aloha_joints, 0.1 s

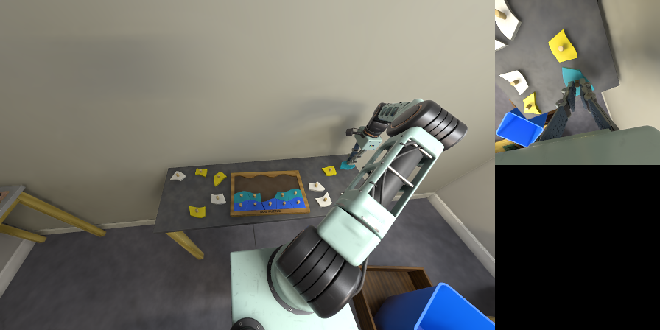R joints 55 65 21 59 -23 60 -115, 497 -457 82, 0 0 -100, 99 -15 0, 11. Torso joints 397. Base. Camera -5 127 741, 62 -6 -78, -10 -99 0
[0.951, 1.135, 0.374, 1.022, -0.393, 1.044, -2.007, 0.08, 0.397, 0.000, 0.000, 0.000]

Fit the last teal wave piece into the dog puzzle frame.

[0.935, 0.982, 0.347, 1.262, -0.355, 0.953, -1.802, 0.05, 0.397, 0.000, 0.000, 0.000]
